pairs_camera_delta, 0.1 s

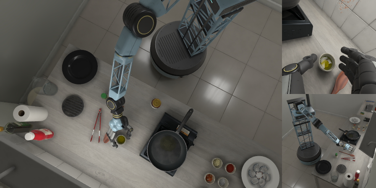R -127 289 1162, 6 89 46, -88 26 -39, 71, tips 0 -50 176, 30 45 178, 0 45 178, -30 45 178. Camera 1260, 1 -13 -99

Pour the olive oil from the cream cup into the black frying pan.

position x=+1 y=+7 z=+16 rotation rx=-0.1 ry=-0.1 rz=+0.2 grip=-20 thumb thumb_x=+0 thumb_y=+11 thumb_z=+0 index index_x=+0 index_y=-12 index_z=+0 middle middle_x=+0 middle_y=-12 middle_z=+0 ring ring_x=+0 ring_y=-12 ring_z=+0
